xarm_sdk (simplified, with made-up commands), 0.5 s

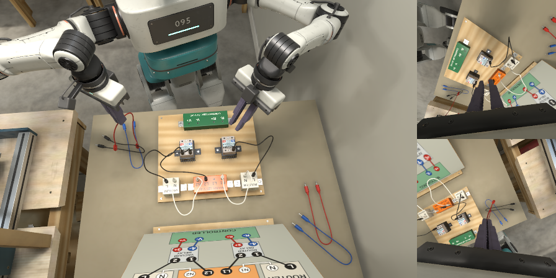R 357 -264 277, 4 0 -100, -78 -63 -3, 2. L 471 46 234, 8 -37 -92, 92 38 -7, 15. Base. Camera 780 -145 930, -38 13 -91, 36 93 -2
right.set_servo_cartesian([356.5, -264.4, 277.4, -178.2, -1.4, -51.3])
right.set_gripper_position(12)
left.set_servo_cartesian([471.1, 45.8, 234.4, -175.6, 22.0, 113.8])
left.set_gripper_position(97)
base.move(0.0, 0.0, 0.0)

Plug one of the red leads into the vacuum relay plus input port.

right.set_servo_cartesian([357.6, -251.3, 387.7, -176.2, -12.5, -20.8])
right.set_gripper_position(2)
left.set_servo_cartesian([429.8, -3.5, 233.9, -199.0, 11.9, 67.8])
base.move(0.0, 0.1, 0.0)
